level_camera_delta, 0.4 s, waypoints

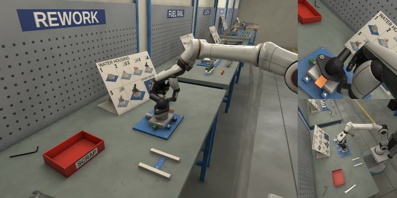R 76 414 850, 0 100 -2, -95 1 31, 7, tips 33 45 156, 25 85 156, 9 61 105, -14 57 94, -30 56 85. Base. Camera 1396, 0 43 90, 100 0 0

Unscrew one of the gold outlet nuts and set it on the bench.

R505501517501500500495t491505498i500500500m499501501r500500500l500500499 B500500500
